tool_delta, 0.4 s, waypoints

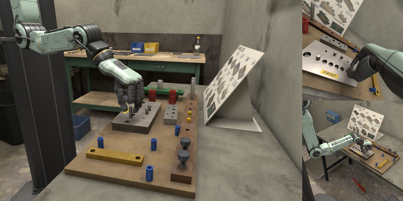R -66 239 617, 5 100 -2, 92 -5 -39, 8, tips 19 37 149, 21 75 150, 8 53 85, -13 48 78. Base. Camera 321, 0 33 94, 100 -2 0

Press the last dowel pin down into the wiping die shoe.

R501514477514499500499t500500500i499501500m500500504r500501502 B500500500
